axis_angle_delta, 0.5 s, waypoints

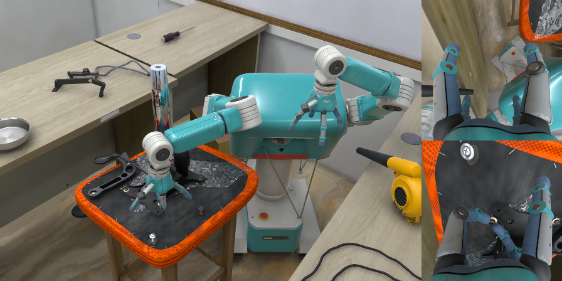R 556 -446 683, -1 0 -100, -96 -28 1, 12, tips 0 -13 111, 86 0 117, 0 12 111, -88 0 115. L 448 10 894, 0 0 -100, 0 -100 0, 126, tips 0 73 123, 73 0 123, 0 -73 123, -73 0 123. Camera 1491 -333 1604, -81 3 -59, 1 100 3

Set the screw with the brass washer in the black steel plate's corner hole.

right position: -1.0 -1.2 -1.8; rotation: 0.02 0.02 1.00 3.2; gripper: 0.0; thumb: 0.0 0.3 -0.2; index: -0.1 0.0 0.0; middle: 0.0 -0.6 -0.4; ring: 0.3 0.0 0.2
left position: 0.1 0.0 0.1; rotation: 0.34 -0.94 -0.03 0.2
